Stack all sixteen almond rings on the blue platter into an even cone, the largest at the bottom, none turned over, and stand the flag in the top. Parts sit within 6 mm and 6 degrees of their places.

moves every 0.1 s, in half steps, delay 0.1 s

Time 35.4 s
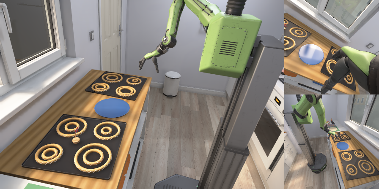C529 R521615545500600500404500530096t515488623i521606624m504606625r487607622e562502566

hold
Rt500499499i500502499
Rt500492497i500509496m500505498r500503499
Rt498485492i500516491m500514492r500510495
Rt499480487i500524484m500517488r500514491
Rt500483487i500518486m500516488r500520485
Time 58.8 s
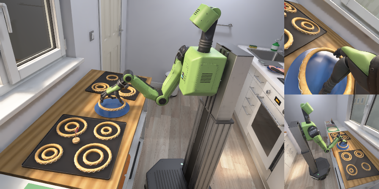C529 R463674530502600498400502504096t518477619i521617617m504616618r491531593e547664540

R500522498500498500500
R500522498
R500520500
R500510500
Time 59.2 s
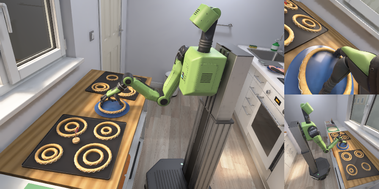C529 R463679530502600498400502503096t518477619i521617617m504616618r491531593e549665539

R500502500
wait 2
Rt499495498i500502499m500503499r500499498
R500496500t501500500i500500499m500500499r500501500
R500494500t500498499i500502499m500502499
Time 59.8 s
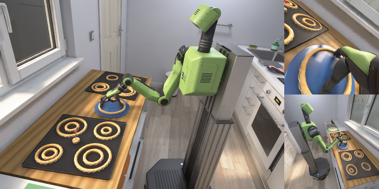C529 R463680530502600498400502503096t518478619i521617617m504616617r491530592e550665539

R500494500r500502502
R500496500t499498499i500501500m500501500r499506508
R500494500m500498502r498508509
R500486500t498499498i500501500m500497503r497517516
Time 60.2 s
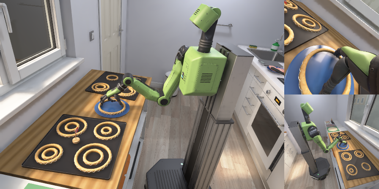C529 R463679530502600498400502504096t518475618i521618616m504617617r491534597e550665539

R500476500t498501499i500499501m500497504r497533520
R500466500t498503500i500497502r498537518
R500464500i500495503m500500501r499539511
R500476500500500500500i500497502r500534506
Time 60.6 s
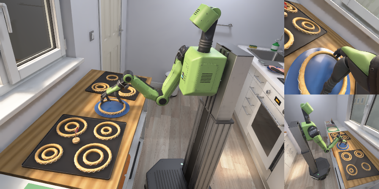C529 R463673530502600498400502504096t515476617i521617618m504614621r487570619e547664539

Rt500501501r500533498
Rr500523497
Rr500516495
Rr500510496
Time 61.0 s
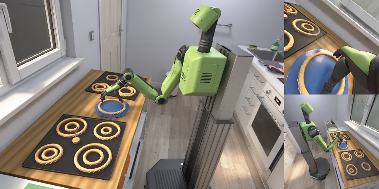C529 R463671530502600498400502504096t515478619i521615619m504615620r487607620e546664539

Rt500501499
B500500501
B500500507
B500500519
